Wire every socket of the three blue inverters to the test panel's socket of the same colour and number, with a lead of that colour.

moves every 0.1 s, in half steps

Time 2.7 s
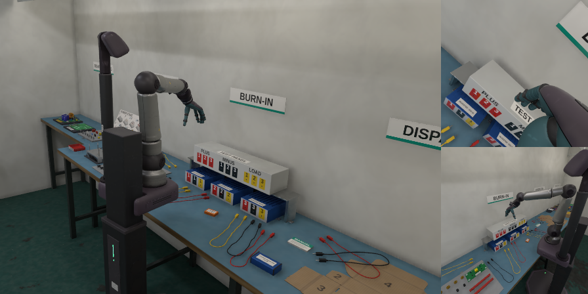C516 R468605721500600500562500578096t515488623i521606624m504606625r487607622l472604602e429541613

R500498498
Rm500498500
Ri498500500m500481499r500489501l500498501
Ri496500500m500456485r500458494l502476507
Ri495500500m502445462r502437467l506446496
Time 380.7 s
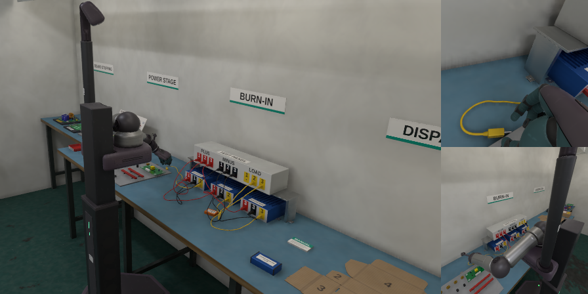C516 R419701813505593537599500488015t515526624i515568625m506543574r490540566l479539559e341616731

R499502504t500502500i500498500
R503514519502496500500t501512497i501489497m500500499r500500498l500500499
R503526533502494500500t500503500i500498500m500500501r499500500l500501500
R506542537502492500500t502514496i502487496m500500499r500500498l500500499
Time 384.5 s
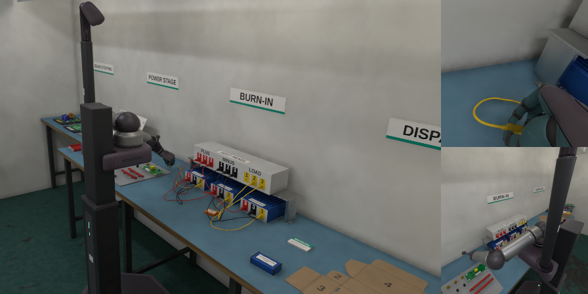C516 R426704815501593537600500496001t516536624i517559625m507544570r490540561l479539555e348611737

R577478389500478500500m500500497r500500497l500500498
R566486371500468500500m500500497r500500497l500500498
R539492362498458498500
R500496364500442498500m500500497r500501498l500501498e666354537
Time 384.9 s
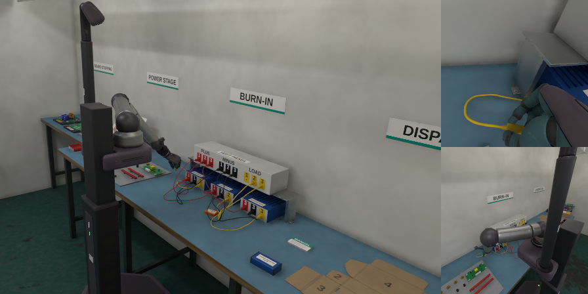C516 R436702794495593536599500514001t516536624i517559625m507544567r490540559l479539553e363586745

R465500369500432498500e647402520
R442502371502424502500e615448513
R435506374502424502500t501512496m500501498r499501499l500501499e586486510
R439510379501428504500e561516512
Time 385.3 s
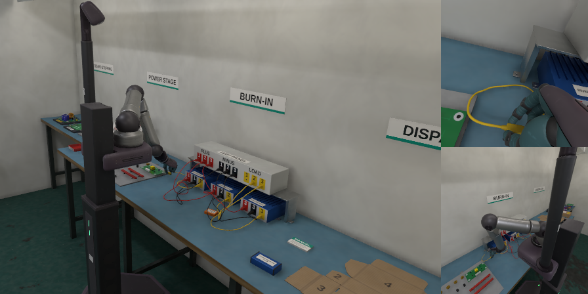C516 R428702773481593531585499553001t516536624i517559625m507544564r490541557l479541552e383574748

R449518388501436504500e542542515
R460528408502446502500r500501499l500501499
R473536431502456502500
R481540452500468502500
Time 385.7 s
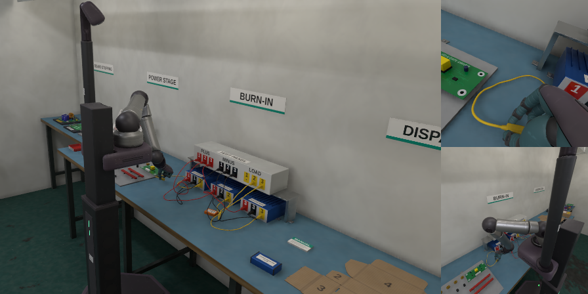C516 R420707758471593524565500576001t516536624i517559625m507545563r490542556l478542551e389582750

R489534470500480500500
R497520483500490500500
hold
hold
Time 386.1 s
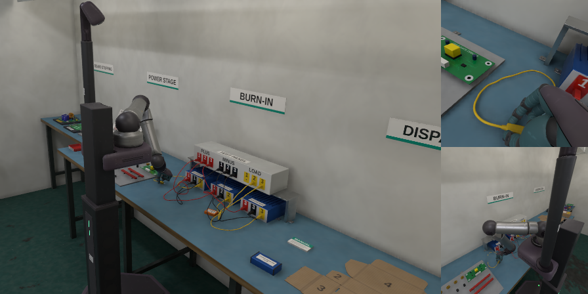C516 R419711756470593522559500580001t516536624i517559625m507545563r490542556l478542551e391588751

hold
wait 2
Rt501507498i500492498
Rt500501500i500499500
Rt500498500i500502500
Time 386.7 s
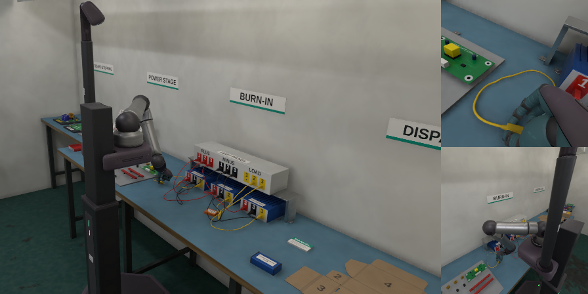C516 R420711756470593522559500580002t517535624i516560626m507545563r490542556l478542551e391588751

Rt500496500i501504500
Rt499493500i500507500m500500502r500499501l500499501
Rt499493500i499506500m500499506r500497503
Rm500498507r500499506l500499504
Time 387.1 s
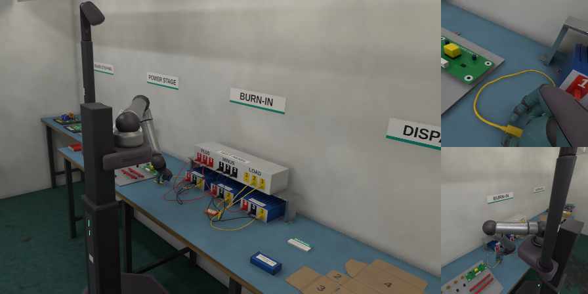C516 R420711756470593522559500580012t516529624i517566626m507544565r490541557l478541551e391588751

Rm500499507r500499505l501497505
Ri499501500m500500502l501499506
Rm500500502r500500502
Rt499499500m500500502r500500502l500501503
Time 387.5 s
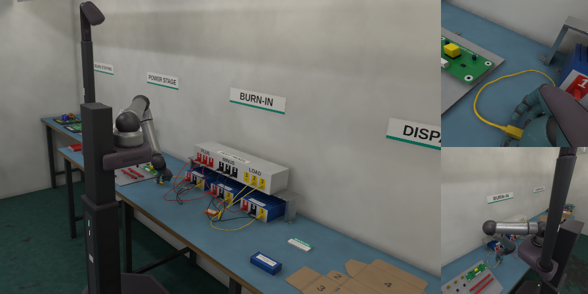C516 R420711756470593522559500580014t516526624i515568625m507543571r490540562l479539557e391588751

Rr500500502l500500502
R498492498m499501502r500500502
R498472498r500500502
R498454498500506500500
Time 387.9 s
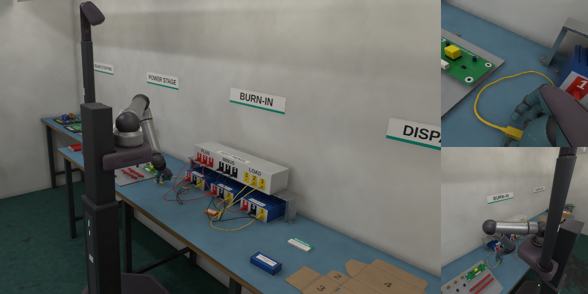C516 R419708756470593522560500580015t515526624i515568625m506543574r490540565l478539559e391587751

R498446498502522500500e484440489
R496452497502540502500e474442486
R493468495504558503500e460450487
R490480496503568505500e450460486
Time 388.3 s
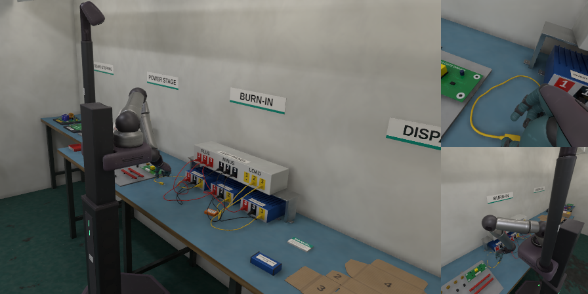C516 R419701756475592530576500564015t515526624i515568625m506544574r490540566l478539559e387578749

R490490496506574503500
R490494496506576503500
R490496496506578501500
R490498496504578501500
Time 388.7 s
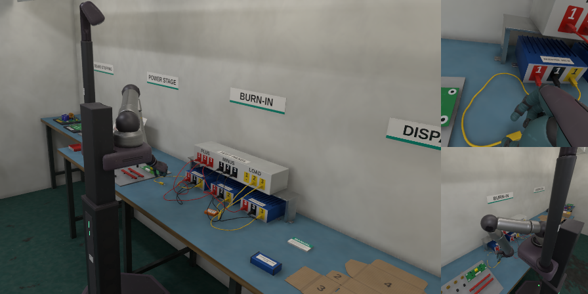C516 R418700756489591541597500526015t515526624i515568625m506544574r490540566l478539559e378573747

R488498498504578501500
R488500498506578501500
R486500500506578501500
R486502502506578499500
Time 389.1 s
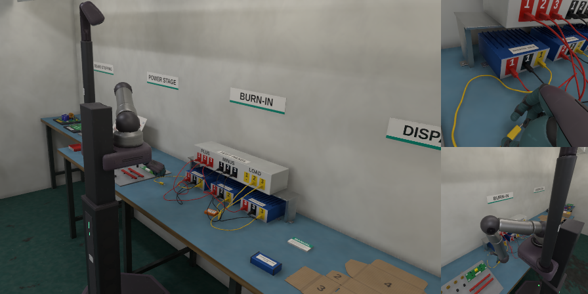C516 R417700757508589545598500482015t515526624i515568625m506544574r490540566l478539559e368570743

R486502502506578499500
R488502500504578499500
R490502498502578498500
R492502501502578498500
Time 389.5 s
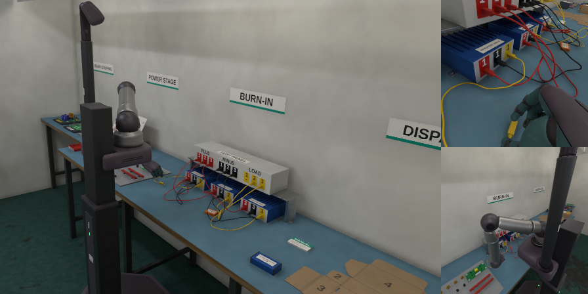C516 R416700758528588539581500442015t515526624i515568625m506544574r490540566l478539559e373569744

R489502502503578496500
R489502502503578496500
R489502504503578494500
R491502505503578494500e550536516
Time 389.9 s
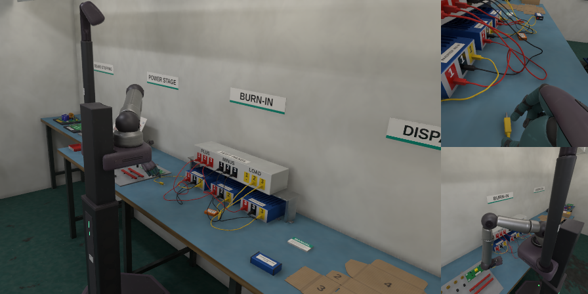C516 R415701758545586524548500412015t515526624i515568625m506544574r490540566l478539559e384573747

R491502505503578494500
R493500507501578496500e571542514
R493502507501578496500e597550512
R495502507501576496500e612558508
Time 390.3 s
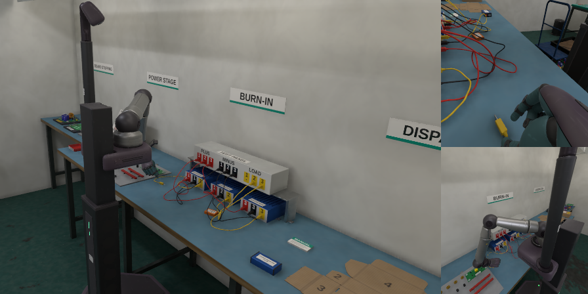C516 R414701759553584502505500400015t515526624i515568625m506544574r490540566l478539559e395579750

R497500508499572494500e611558500
R497500506499568494500e600556494
R497500506499560496500e582554493
R497500504499550496500e573550490
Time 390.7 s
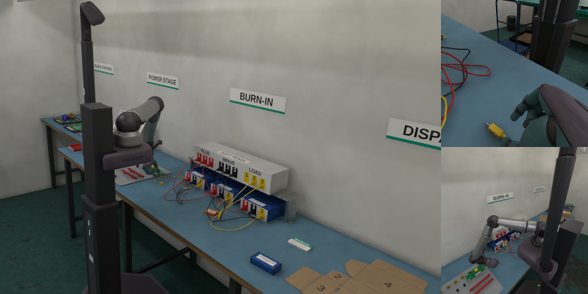C516 R413702759553583481467499406015t515526624i515568625m506544574r490540566l478539559e412589749

R500500502498540498500e559538487
R500500500500528498500e546530489
R500500500500516498500
hold
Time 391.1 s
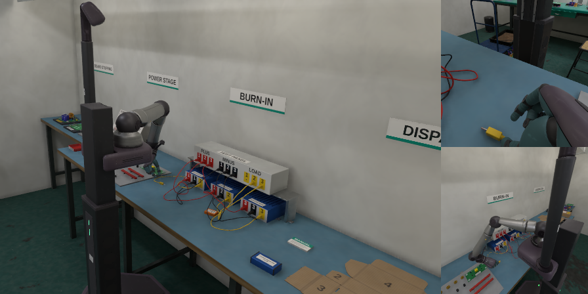C516 R413702759550582473453500412015t515526624i515568625m506544574r490540566l478539559e420594748

hold
hold
R516510488502506500500t500502500i500497500
R531522481502512500500t500503499i500496499
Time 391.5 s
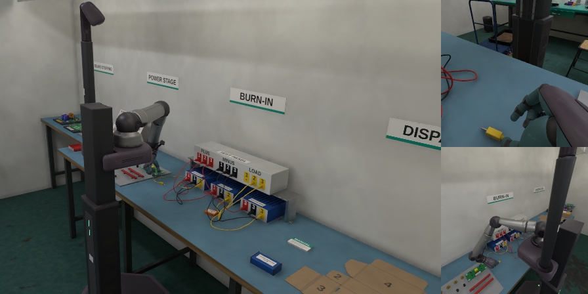C516 R414702759550582472451500413014t515527624i515567626m506544574r490540566l478539559e421594748

R542538476502516500500t500502500i500498500
R538546480500514500500t500504499i500495499
R525546486t500500501i500500501
R511538492t500503500i500496499
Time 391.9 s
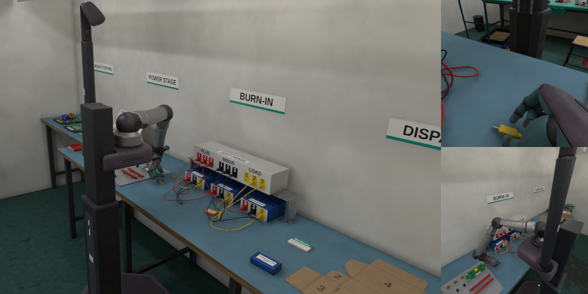C516 R419710756548582468445500416010t515529624i516564625m506544574r490540566l478539559e426600746

R503522494t500498501i500502500
R500510498
hold
Rt500499500
hold
Rt499498500
R501498496t499504500i499497500
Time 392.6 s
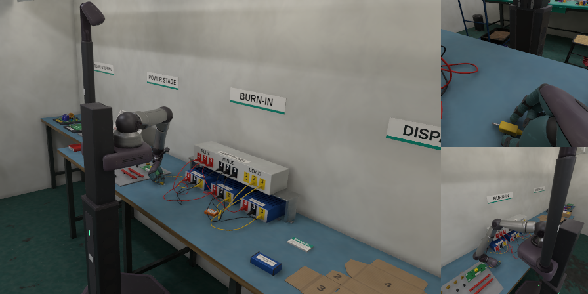C516 R420712756548582468445500416010t516529624i516565625m506544574r490540566l478539559e425602746

R501496496i500497500
Ri500496500
R500496498t500504500i500496500
Rt500504500i500496500
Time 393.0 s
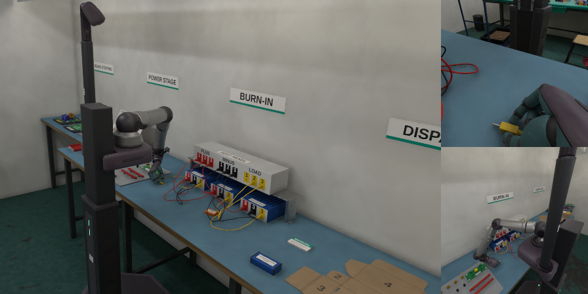C516 R420712756548582468445500416004t515534624i516561625m506544574r490540566l478539559e425602746

Ri500496500
R498490498t500500499i500499500
R498476498t501506498i501493498m500500499r500500499l501500499
R501462496t501513496i502487496m500500497r500500497l501500497
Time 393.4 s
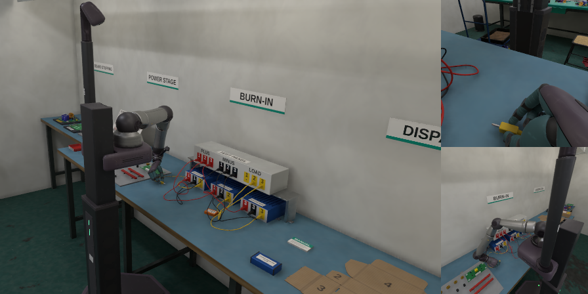C516 R420710756548582468445500416002t515535624i516559625m506544573r490540565l479539559e426601746

R501452496t502517495i503484494
R500458498m500500497r500500497
R500472498t502517494i503484493m500500497r500500497l500500498
Rm500500497l501500498
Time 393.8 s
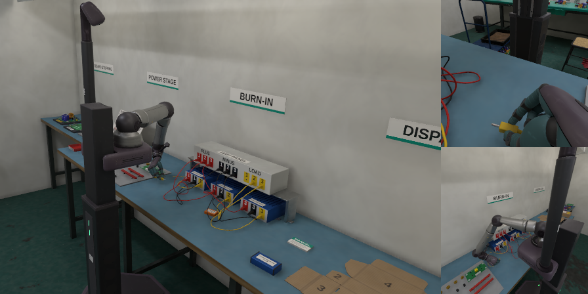C516 R420704756548582469445500416000t515536624i516558625m506544570r490540561l479539556e427595745

Ri502484494m500500497r500500497l501501498
Rm500500497r500501497l500501498
hold
Rm500500497r500501498l500500498
R501496496
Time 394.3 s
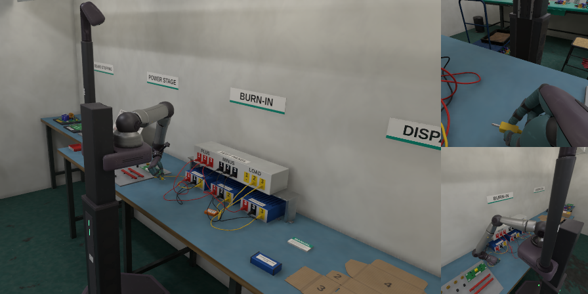C516 R420703756548582468445500416000t515536624i516558625m506544566r490541558l479540553e427595745

R512482486500496500500m500500497r500501498l500501498
R527462474502490500500
R543440458502484500500
R557422448502480500500m500501499r499502499
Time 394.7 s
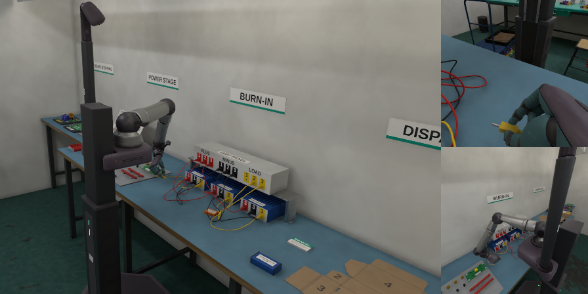C516 R423699753549582471449500414000t515536624i516558625m506544563r490541556l478541551e430588744

R567408440500476500500
R571402435500474502500
R574398433500472502500
R576400431500472500500
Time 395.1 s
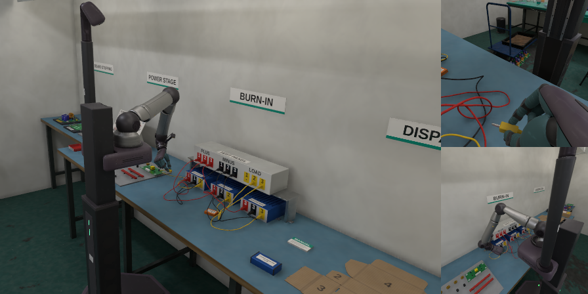C516 R435683743552583479462500408001t515536624i516558625m506545563r490543556l478541551e436570736

R581406428500470500500
R587414423500470500500
R595430416500468500500
R599444413500466500500
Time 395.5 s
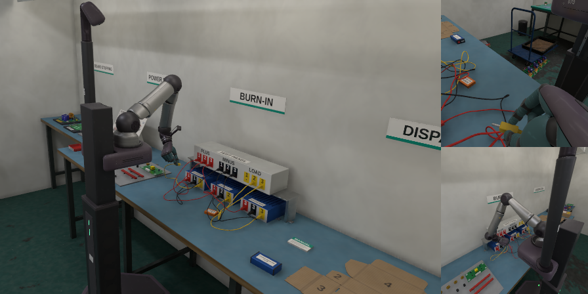C516 R449669732554583489479501402001t515536624i516558625m506545563r490543556l478541551e440552723

R602462407498462500500
R606478406498462500500
R607494404500462500500
R609504404500462502500
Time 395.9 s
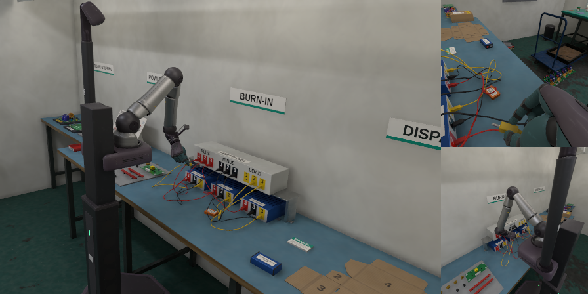C516 R467664717555583500500500400001t515536624i516558625m506545563r490543556l478541551e443543712

R608510406500460502500
R608512406500460502500
R608514406500460500500
R609514404500462500500
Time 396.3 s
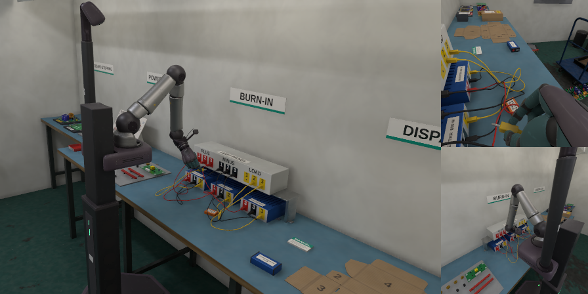C516 R485666702553584513523500403001t515536624i516558625m506545563r490543556l478541551e447540702

R609514404500462500500
R611514405500460500500
R611514405500460500500
R611514405500460500500
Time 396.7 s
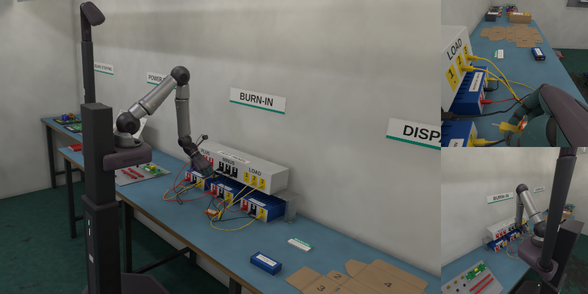C516 R503669687548584524544500410001t515536624i516558625m506545563r490543556l478541551e454540692

R612512409500462500500
R614512419500464500500
R613510452500470500500
R609506489500478500500
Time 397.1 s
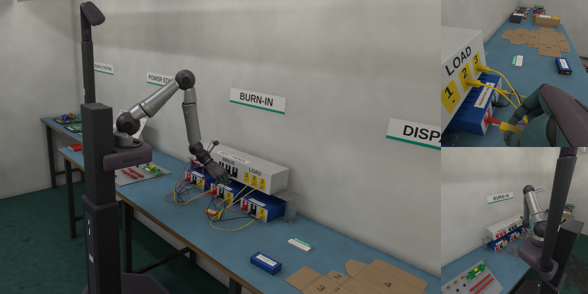C516 R521671674541585533562501421001t515536624i516558625m506545563r490543556l478541551e462543677

R591502525
R574498544
R551498545
R537496536
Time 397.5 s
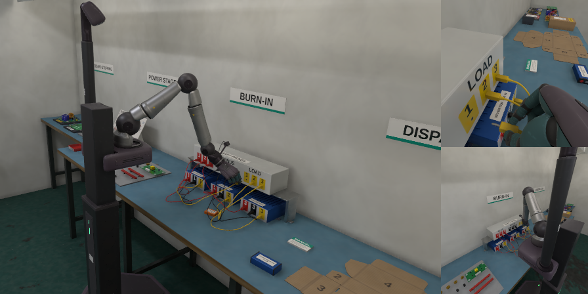C516 R535672680539585535566501425001t515536624i516558625m506545563r490543556l478541551e464547680

R521498520
hold
hold
hold
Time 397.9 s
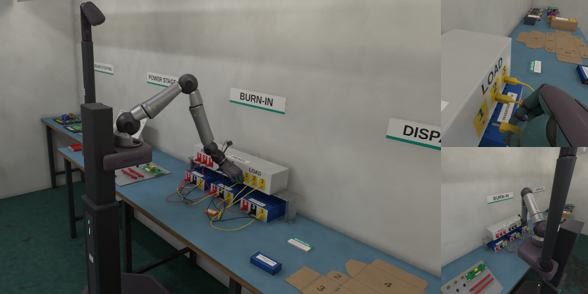C516 R538672682540585535566501425001t515536624i516558625m506545563r490543556l478541551e464548683

hold
hold
R498498500t503516495
R498498502
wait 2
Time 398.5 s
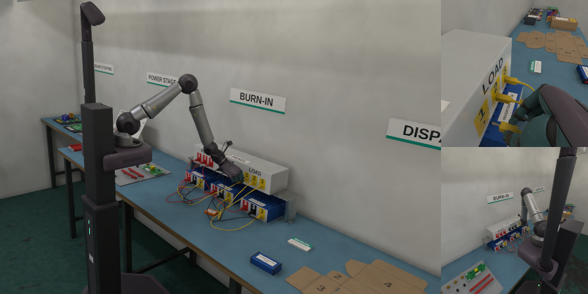C516 R538672683540585535566501424001t516536624i516558625m506545563r490543556l478541551e464548683

hold
R500498502498496502500
R503498505496492501500
R505496507495490503500
R505496505496492501500
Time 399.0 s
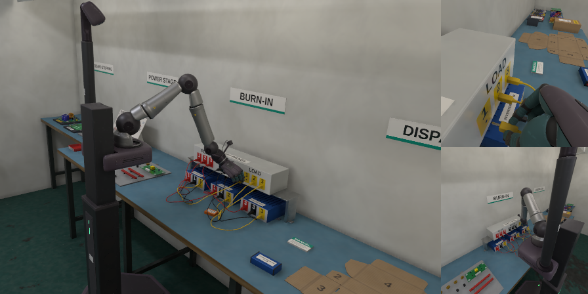C516 R538672683538586535568500427001t516536624i516558625m506545563r490543556l478541551e464548683

R502496502498494502500
hold
hold
hold
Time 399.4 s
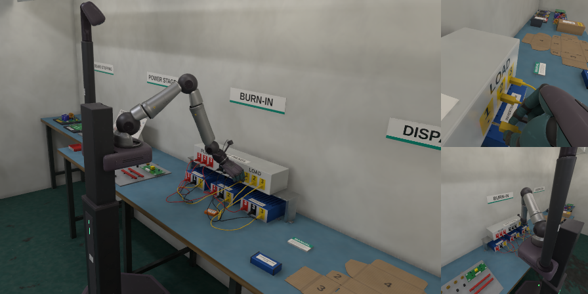C516 R539671684536586535570500428001t516536624i516558625m506545563r490543556l478541551e464548683

hold
R500500500
R504500503
R505500505
R507498507
R507498507
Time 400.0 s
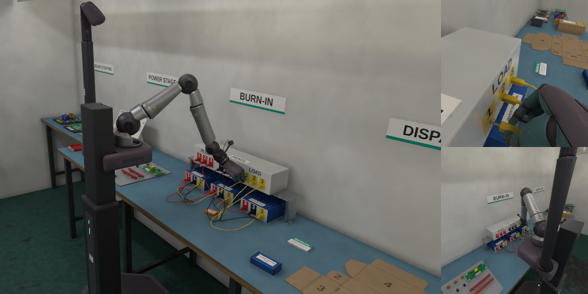C516 R540672685536586535570500428001t516536624i516558625m506545563r490543556l478541551e464548684

R507498507
R507498507
R507498507
R505498507
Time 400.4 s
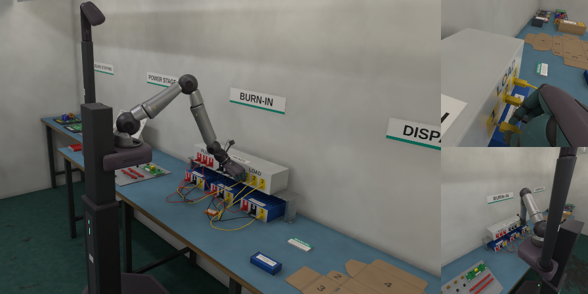C516 R541672686536586535570500428001t515536624i516558625m506545563r490543556l478541551e464549685

R505498507
hold
hold
hold
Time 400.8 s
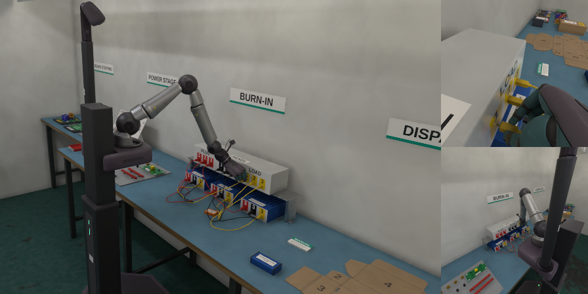C516 R541672686536586535570500428001t515536624i516558625m506545563r490543556l478541551e464549686

hold
R502500502t503525489i505475489m500500501
Rt504532484i506469483
R503498505500502500500t505533484i507468483
R503498507i507467482
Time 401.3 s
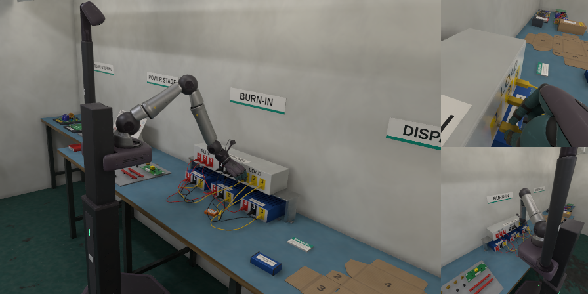C516 R542672687536586535569500428000t514537624i516558625m506545563r490543556l478541551e464549687

R505498509500504500500m500500499
R504498511500504500500
R506498513500506500500
R506498515500506500500
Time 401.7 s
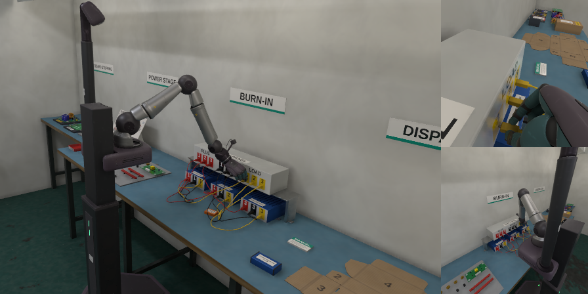C516 R542671687537587533567500426000t513537624i516558625m506545563r490543556l478541551e463550690

R507500517500506498500
R509500518500506498500
R509500518
R509498518502504500500
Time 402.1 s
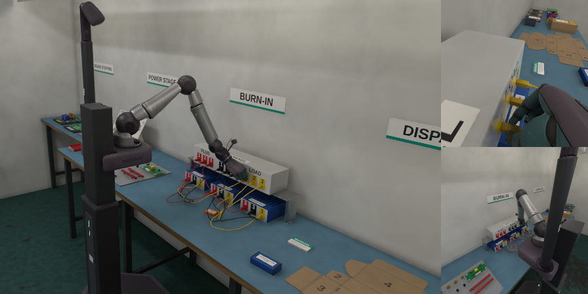C516 R543671688539587532564499423000t513537624i516558625m506545562r490543556l478541551e462551695

hold
Rt509532484
R508500515500500498500
hold
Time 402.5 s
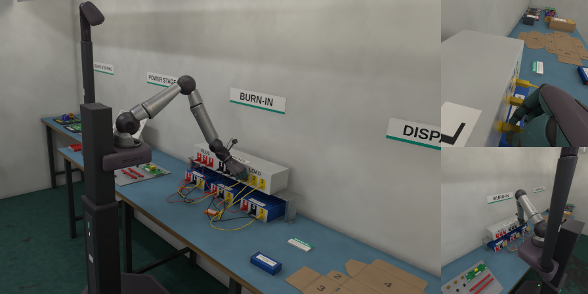C516 R543671688539587531563500422000t512538623i516559625m506545562r490543556l478541551e461551696

hold
hold
hold
R502500511t506517494i503482493
R499500506t501500500i500499500
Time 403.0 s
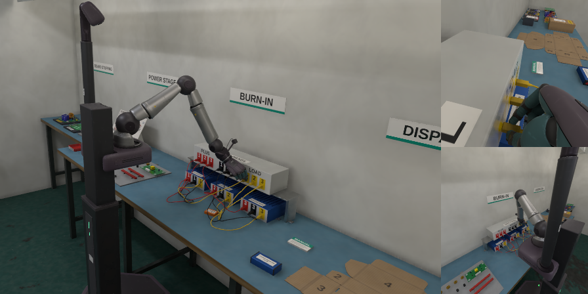C516 R543671689539587531563500422000t512538623i516560625m506545562r490543556l478541551e461552697

R496500501t500498500i500502500
R494500499t500495500i500503500
R490500496t501489500i500507499m500500502r500499502l500499502
R491496494t502490500i499508499m500497504r501497503l500499504
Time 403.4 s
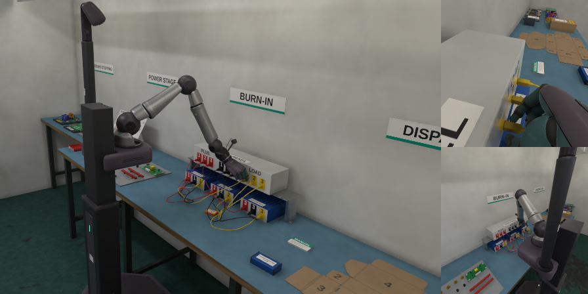C516 R543672689539586532564500423010t512530624i515566625m506545563r490542557l478541552e461551696

R484478485t503493501i500507499m500500505r500498506l500499503
R474460473i500501500m500499507r500499504l501499505
R451446455m500500506l501499504
R426440443m500500505r500500502l501499504
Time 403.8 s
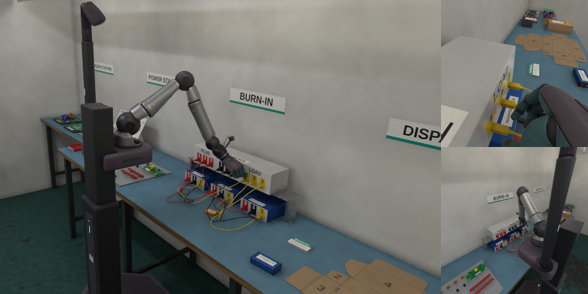C516 R538665684539586532563500423016t514526624i515569625m506543571r490540562l479539558e459545692

R404436442502496498500i500498500m500500502r500500502l500500502
R388436451505494497500m500500502r500500502
R382434463505492495500m500500502r500500502l500500501
R383438473507492493500r500500502
